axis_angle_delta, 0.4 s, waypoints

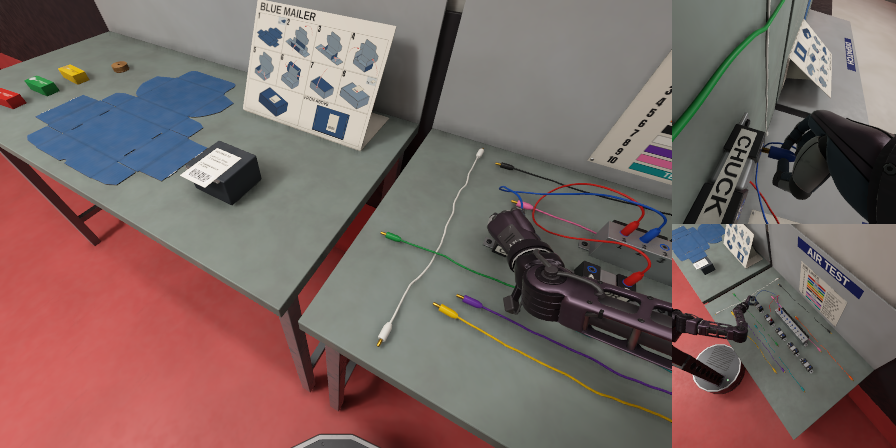R 522 -350 59, 63 -65 -43, 76 63 16, 3, tips 11 27 89, 16 47 91, 6 38 53, -8 36 47, -18 35 43. Base. Head 0 50. Camera 127 -3 534, 64 0 -77, 0 -100 0

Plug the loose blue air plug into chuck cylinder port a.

position: -0.3 -0.2 -0.9; rotation: 0.66 -0.75 0.00 5.7; gripper: 0.0; thumb: 0.5 2.1 -1.3; index: 0.4 -2.0 -1.5; middle: 0.0 0.0 0.0; ring: 0.0 -0.1 0.1; little: 0.1 -0.1 0.1
base: 0.0 0.0 0.0
head: 0.1 0.1
